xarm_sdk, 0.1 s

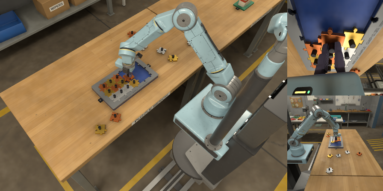R 514 241 56, -1 0 -100, -94 -34 1, 13. Base. Camera -117 735 1060, 39 -38 -84, -68 -73 1
arm.set_servo_cartesian([513.8, 241.2, 55.6, 179.6, 0.1, -69.9])
arm.set_gripper_position(156)
base.move(0.0, 0.0, 0.0)

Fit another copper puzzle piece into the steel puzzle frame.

arm.set_servo_cartesian([513.6, 241.0, 55.5, 179.7, 0.1, -70.0])
arm.set_gripper_position(0)
base.move(0.0, 0.2, 0.0)
